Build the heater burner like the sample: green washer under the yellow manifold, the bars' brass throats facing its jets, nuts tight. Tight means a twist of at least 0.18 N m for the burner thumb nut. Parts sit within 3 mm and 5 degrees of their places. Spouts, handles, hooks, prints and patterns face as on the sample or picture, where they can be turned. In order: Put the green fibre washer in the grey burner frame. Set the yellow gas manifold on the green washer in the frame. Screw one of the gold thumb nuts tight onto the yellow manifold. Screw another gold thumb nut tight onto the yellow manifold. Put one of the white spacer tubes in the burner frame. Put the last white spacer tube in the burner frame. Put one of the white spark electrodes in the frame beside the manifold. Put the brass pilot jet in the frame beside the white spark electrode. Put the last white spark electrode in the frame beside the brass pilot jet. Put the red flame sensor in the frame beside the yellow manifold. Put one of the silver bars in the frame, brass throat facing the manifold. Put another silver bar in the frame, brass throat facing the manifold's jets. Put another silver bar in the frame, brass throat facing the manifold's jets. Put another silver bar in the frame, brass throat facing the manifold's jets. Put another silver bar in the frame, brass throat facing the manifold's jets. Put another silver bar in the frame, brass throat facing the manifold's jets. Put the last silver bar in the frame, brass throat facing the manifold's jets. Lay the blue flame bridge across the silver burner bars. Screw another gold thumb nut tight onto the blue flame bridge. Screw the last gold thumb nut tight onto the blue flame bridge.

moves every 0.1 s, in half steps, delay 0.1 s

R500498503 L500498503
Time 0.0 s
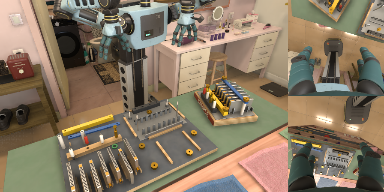C534 R465583462500600500575500566112t519434631i519566631m481566631r481434631e402540505 L550581492500600500425500434112t519566631i519434631m481434631r481566631e589539557

L508498509
L517500517
L538500536
L562500555
L583498574
L598498585
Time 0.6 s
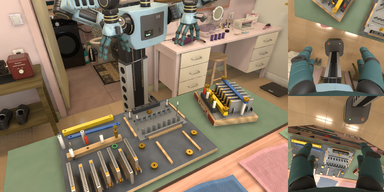C534 R465583462500600500575500566112t519434631i519566631m481566631r481434631e402540505 L557581498500600500425500434112t519566631i519434631m481434631r481566631e597540565

L603498591
L603500591
L603500591e553518604
L604500590
L606498591
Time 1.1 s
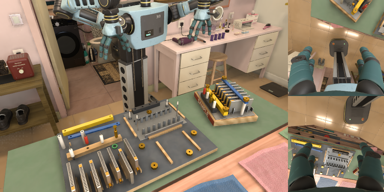C534 R465583462500600500575500566112t519434631i519566631m481566631r481434631e402540505 L577581515500600499425499434112t519566631i519434631m481434631r481566631e609543583

L607500593
L604500590
L598500585
L579500569
R500500503 L557498552
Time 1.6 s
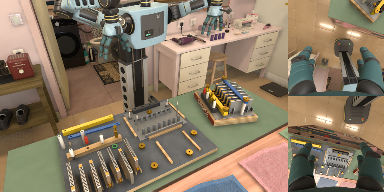C534 R465582462500600500575500566112t519434631i519566631m481566631r481434631e402539505 L601581536499600499425499434112t519566631i519434631m481434631r481566631e615551609

L534498531
hold
hold
hold
hold
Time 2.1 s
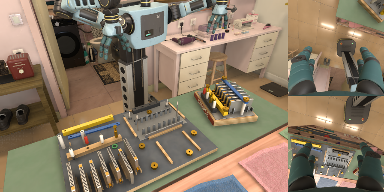C534 R465583462500600500575500566112t519434631i519566631m481566631r481434631e402539504 L606581542500600500425500434112t519566631i519434631m481434631r481566631e615552613

hold
hold
L498498504
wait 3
B501499500
B505494497
B513484492
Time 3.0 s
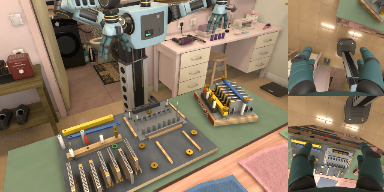C534 R465582462500600500575500566112t519434631i519566631m481566631r481434631e402539504 L606581542500600500425500434112t519566631i519434631m481434631r481566631e615552613

L497500497 B522473486
B530464481
B535457477
B539452475
B540450474
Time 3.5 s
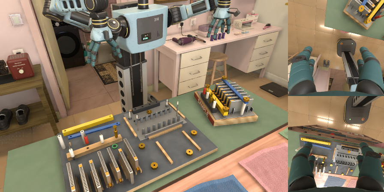C534 R452583439500600500580500561112t519434631i519566631m481566631r481434631e393539486 L599581508500600500420500439112t519566631i519434631m481434631r481566631e612552579

B539451475
B536454477
B531461480
B525469484
B517480489
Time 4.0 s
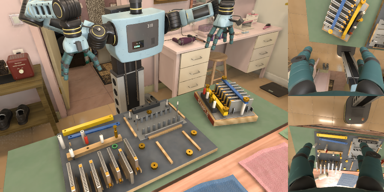C534 R435583414500600501584500554112t519434631i519566631m481566631r481434631e380539467 L587581471500600501416501446112t519566631i519434631m481434631r481566631e607552542

B508490495
hold
hold
hold
hold
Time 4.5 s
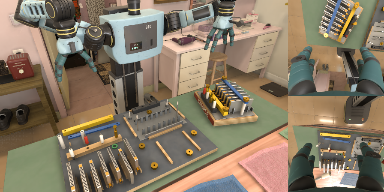C534 R434582414500600500585500553112t519434631i519566631m481566631r481434631e378539465 L586581470500600500415500447112t519566631i519434631m481434631r481566631e606552538

hold
hold
hold
hold
hold
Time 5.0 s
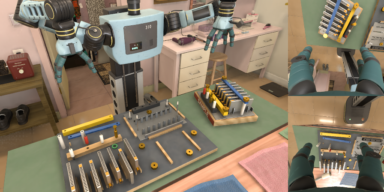C534 R434583413500600500585500553112t519434631i519566631m481566631r481434631e379539464 L586581468500600500415500447112t519566631i519434631m481434631r481566631e606552537

hold
hold
hold
hold
hold
hold
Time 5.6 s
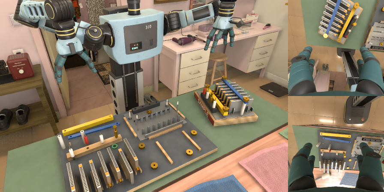C534 R434583412500600500585500553112t519434631i519566631m481566631r481434631e379539464 L586581468500600500415500447112t519566631i519434631m481434631r481566631e606552537

hold
hold
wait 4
R506504500502496499500
R514512498500490497500
R530524493502478493500
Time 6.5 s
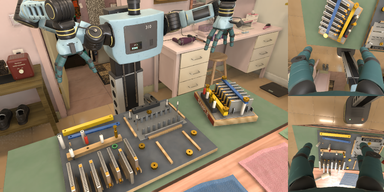C534 R435583412500600501583499555112t519434631i519566631m481566631r481434631e379540463 L586581468500600500415500447112t519566631i519434631m481434631r481566631e606552537

R547536487502468490500
R561550480504456486500
R572560474503448482500
R576568470503442479500
R578572468501438476500
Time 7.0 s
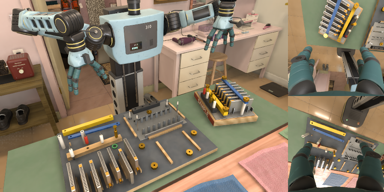C534 R448594408510599506561490579112t519434631i519566631m481566631r481434631e380548448 L586581468500600500415500447112t519566631i519434631m481434631r481566631e606552537

R577574467498438476500
R574576464497438474500
R572578461495440475500
R566580457492442475500
R556584464492452478500
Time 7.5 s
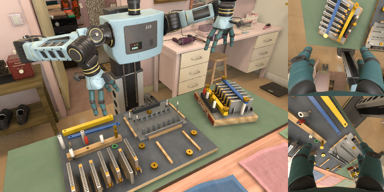C534 R465611400524596513516483597112t519434631i519566631m481566631r481434631e387573431 L586581468500600500415500447112t519566631i519434631m481434631r481566631e606552537

R542588472493464482500
R526588484494478490500
R514586491495488494500
R505570496
R500552500
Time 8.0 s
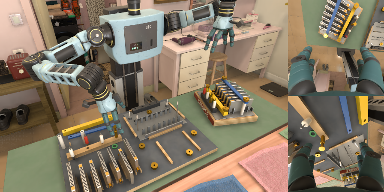C534 R471628396529594515497485599112t519434631i519566631m481566631r481434631e391583429 L586581468500600500415500447112t519566631i519434631m481434631r481566631e606552538

R498528501
hold
hold
hold
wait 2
R498498504
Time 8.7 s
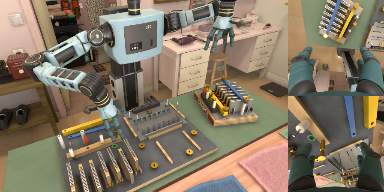C534 R471634395529595515497486599112t519434631i519566631m481566631r481434631e390584429 L586581468500600500415500447112t519566631i519434631m481434631r481566631e606552537

R498496504
hold
hold
hold
R496500501504490502500
R490500501509478505500
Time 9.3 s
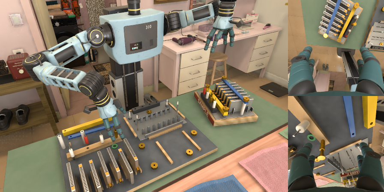C534 R471633396529595515497486599112t519434631i519566631m481566631r481434631e391584429 L586581468500600500415500447112t519566631i519434631m481434631r481566631e606552537

R483498499515464508500
R476498497521454509500
R474496493525446508500
R474498491529446507500e557526462
R478500490527450504500e553512463
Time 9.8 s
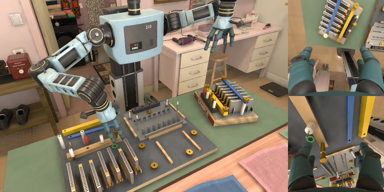C534 R466633395517592535469472591112t519434631i519566631m481566631r481434631e400592424 L586581468500600500415500447112t519566631i519434631m481434631r481566631e606552537

R481504490523460502500e544500468
R488510495514474501500e527496480
R493516498e514498491
R498516501e505496496
R498514501e500494497
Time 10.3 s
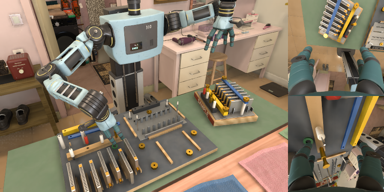C534 R463635393506587549450459577112t519434631i519566631m481566631r481434631e405591420 L586581468500600500415500447112t519566631i519434631m481434631r481566631e606552538

R500508503e500494497
R504504505e500494497
R511500507
R516500507
R525500511
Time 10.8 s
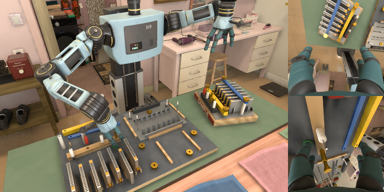C534 R464637393506587549450460577112t519434631i519566631m481566631r481434631e405590419 L586581468500600500415500447112t519566631i519434631m481434631r481566631e606552537

R530500514
R534500516
R534500516
R536500514
R536500514
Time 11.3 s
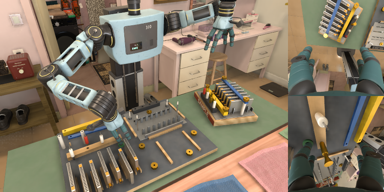C534 R470637396505587549451460577112t519434631i519566631m481566631r481434631e408592418 L586581468500600500415500447112t519566631i519434631m481434631r481566631e606552537

R537500516e521502490
R535500517e519496489
R531500515e518496490
R527500514e516500491
R518500509
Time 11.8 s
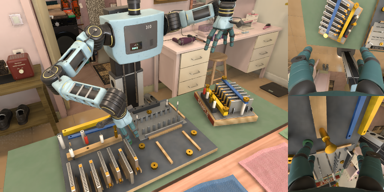C534 R477637399505587549451460577112t519434631i519566631m481566631r481434631e412592416 L586581468500600500415500447112t519566631i519434631m481434631r481566631e606552537

hold
hold
hold
R498488501
R500476500500500500500
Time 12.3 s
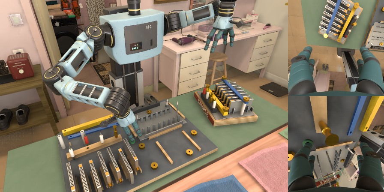C534 R480637400506587549450460577112t519434631i519566631m481566631r481434631e413592416 L586581468500600500415500447112t519566631i519434631m481434631r481566631e606552537

R503464497496500498500
R505462496493500495500t500506500i500494500m500494500r500506500
R506474492489498493500t500512500i500488500m500488500r500512500
R509488489485498492500t500512500
R513498484484498490500t500511500i500489500m500489500r500511500
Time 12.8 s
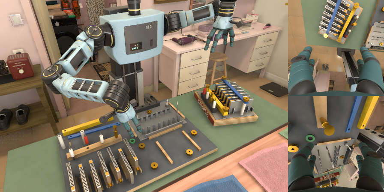C534 R481631398508589545449465579099t519443631i519558632m481558632r481442632e413590415 L586581468500600500415500447112t519566631i519434631m481434631r481566631e606552537

R513502484483498489500t500511500i500489500m500489500r500511500
R513502484483498489500t500511495i500489498m500489498r500511498
R514504486483498489500t500511490i500489493m500489493r500511493
R513504484481498490500t500517482i500487486m500487486r500513486
R511504485482498491500t500514485i500485483m500485483r500515483
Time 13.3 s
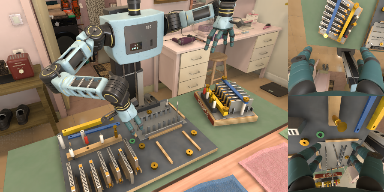C534 R484631394515593534445479581065t519461625i519542628m481542628r481458628e411590416 L586581468500600500415500447112t519566631i519434631m481434631r481566631e606552537

R511504485482498491500t500511488i500487485m500487485r500513485
R512506487484498490500t500508493i500491489m500491489r500509489
R512510487484498490500t500507497i500492494m500492494r500508494
R511514488484498490500t500503499i500493497m500493497r500507497
R508520491486498493500t500502500i500497499m500497499r500503499
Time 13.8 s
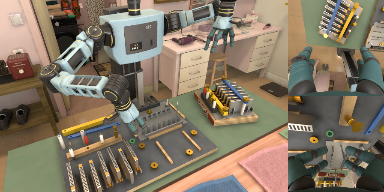C534 R487633390521595522443494582031t519478609i519525610m481525610r481475610e410590417 L586581468500600500415500447112t519566631i519434631m481434631r481566631e606552537

R505522493491498495500i500497499m500497499r500503499
R502522496t500503499i500497498m500497498r500503498
R502520499t500501500i500498500m500498500r500502500
R501514502i500499500m500499500r500501500
hold
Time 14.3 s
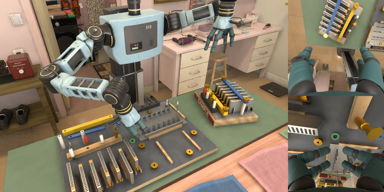C534 R489638389524596517442499582024t519480609i519521609m481521609r481479609e409591417 L586581468500600500415500447112t519566631i519434631m481434631r481566631e606552537

hold
hold
R498512501
R497526500499500498500
R497542500
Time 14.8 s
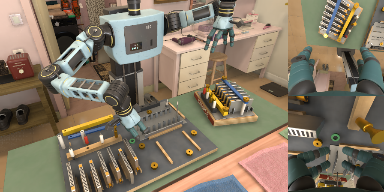C534 R489639389524596517442500582025t519480609i519521609m481521609r481479609e409591418 L586581468500600500415500447112t519566631i519434631m481434631r481566631e606552537

R497546500
R498540501
R498528501t500505500i500495500m500495500r500505500
R500516503
Rt500505500i500495500m500495500r500505500
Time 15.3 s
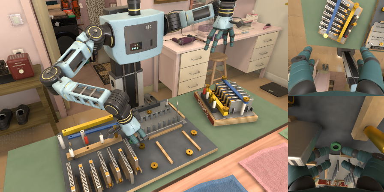C534 R488648388524595517442500582018t519483609i519518609m481518609r481482609e409594419 L586581468500600500415500447112t519566631i519434631m481434631r481566631e606552537

Rt500505500i500495500m500495500r500505500
R498500501t500501500i500495500m500495500r500505500
Rt500499500i500501500m500495500r500505500
Ri500501500m500495500r500505500
Rm500495500r500505500
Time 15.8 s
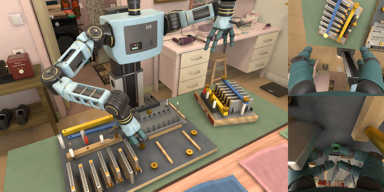C534 R488648389524596517442500582013t519485609i519515609m481511609r481489609e409594419 L586581469500600500415500447112t519566631i519434631m481434631r481566631e606552537

Rm500495500r500505500
Rm500495500r500505500
R500498503t500501499i500498499m500499499r500501499
R500496503t500503498i500496498m500498497r500502497
R498494501t500503499m500498498r500502498
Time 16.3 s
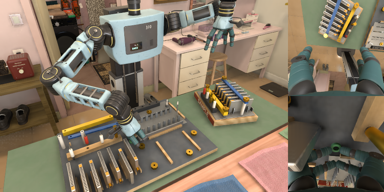C534 R488648389524596517442500582012t519486608i519514608m481507609r481493609e409594419 L586581468500600500415500447112t519566631i519434631m481434631r481566631e606552537

R498492501
R498492501
R500492503
R500484503t500502499i500497499
R500472503
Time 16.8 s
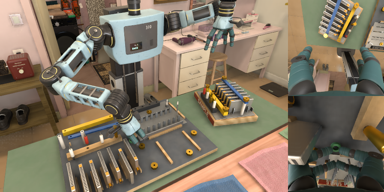C534 R488647389524596517442500582011t519486609i519514608m481507608r481493608e409594418 L586581468500600500415500447112t519566631i519434631m481434631r481566631e606552537

R500460503m500498498r500502498
R500454503m500497498r500503498
R498452501t500503498i500496498
R498450501
R498450501
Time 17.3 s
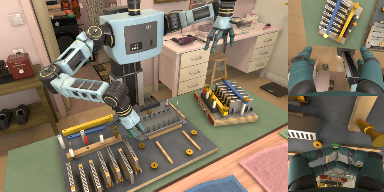C534 R488638389524596517442500582011t519486609i519514609m481506608r481494608e409591418 L586581468500600500415500447112t519566631i519434631m481434631r481566631e606552537

R500450503
R500450503
R501450504500502500500i500495497m500497498r500503498
R504452507500506503500
R506454513500512503500
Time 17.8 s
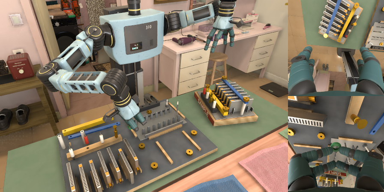C534 R488627389524596516443500582011t519487608i519514609m481506608r481494608e409588416 L586581468500600500415500447112t519566631i519434631m481434631r481566631e606552537

R513460525501524504500
R519468539500538506500m500496498r500504498
R530480558498558507500t500503498i500494496m500496497r500504497
R540496579498580510500t500504498
R550506597498600507500i500493496m500495497r500505497
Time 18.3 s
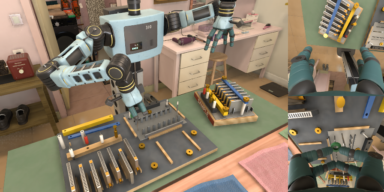C534 R493621398523597507474500596011t519487608i519514609m481506608r481494608e410587416 L586581468500600500415500447112t519566631i519434631m481434631r481566631e606552537

R552512608497612503500
R551512611496618498500
R546514610496616493500i500493495
R540524597497604490500
R529544578497582487500
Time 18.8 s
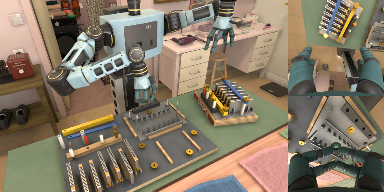C534 R504624421521597484554502584011t519486609i519514609m481506608r481494608e421594414 L586581468500600500415500447112t519566631i519434631m481434631r481566631e606552537

R518566553498554491500
R507582530500530494500
R500578513500512497500
R498562504
R498540501
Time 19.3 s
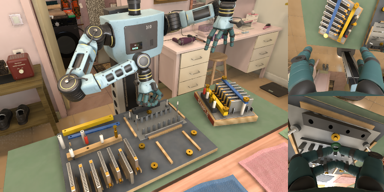C534 R506638427520595478574500568011t519486609i519514609m481506608r481494608e425602416 L586581468500600500415500447112t519566631i519434631m481434631r481566631e606552537

hold
hold
hold
hold
R497504500
R497510500
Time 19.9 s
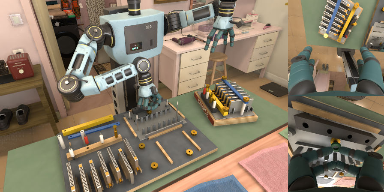C534 R506642427520595478573500568011t519486609i519514609m481506608r481494608e423603418 L586581468500600500415500447112t519566631i519434631m481434631r481566631e606552537

R497516500
R498516501
R500516500
R498514501
hold
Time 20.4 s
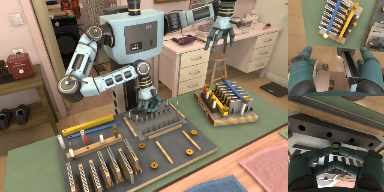C534 R506645427520595478573500568011t519486609i519514609m481506608r481494608e423604418 L586581468500600500415500447112t519566631i519434631m481434631r481566631e606552537

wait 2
R498500501t500502499i500496498m500498498r500502498
R498498501t500501500i500500501m500499500r500499500
R498496501500500500500t500498500i500502500m500502500r500498500
R498492501t500495500i500505500m500504500r500496500
R498482501t500493500i500507500m500512500r500489500
R498472501t500497500i500504500
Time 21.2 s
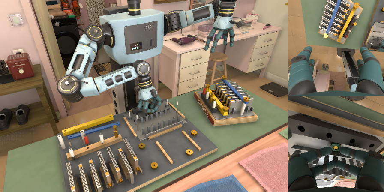C534 R506645427520596478573500568019t519482609i519517609m481510609r481489609e423604418 L586581468500600500415500447112t519566631i519434631m481434631r481566631e606552537

R498452501
R498438501
R498440501
R498454501
R498474501
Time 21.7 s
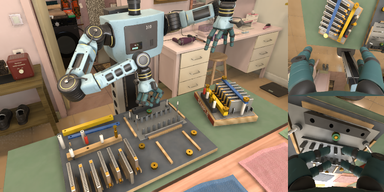C534 R506634427520596478573500568022t519481609i519519609m481518609r481482609e425601416 L586581468500600500415500447112t519566631i519434631m481434631r481566631e606552537

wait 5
R498500501
hold
hold
R498500501t500498503i500501503m500502503r500498503
Rt500488513i500511513m500512513r500488513
Rt500473521i500528521m500529522r500471522
